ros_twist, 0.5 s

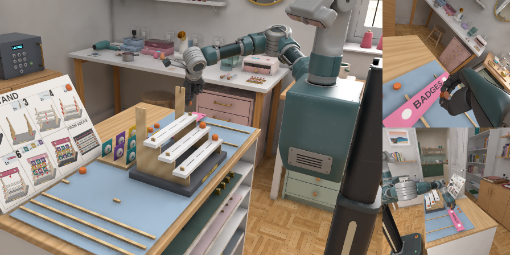R 573 -286 133, 5 2 -100, 38 -93 0, 13, tips 15 34 123, 24 59 124, 5 63 125, -11 43 56, -22 42 51. Base. Camera -57 938 624, 41 -82 -40, -89 -46 4

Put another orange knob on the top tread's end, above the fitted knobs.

twist: {linear: {x: -0.137, y: 0.166, z: 0.090}, angular: {x: -0.01, y: -0.06, z: 0.14}}
gripper: {position: 0.000}
thumb: {thumb_x: 0.000, thumb_y: 0.000, thumb_z: 0.000}
index: {index_x: 0.000, index_y: 0.000, index_z: 0.000}
middle: {middle_x: 0.000, middle_y: 0.000, middle_z: 0.000}
ring: {ring_x: 0.000, ring_y: 0.000, ring_z: 0.000}
little: {little_x: 0.000, little_y: 0.000, little_z: 0.000}
cmd_vel: {linear: {x: 0.000, y: 0.000}, angular: {z: 0.000}}
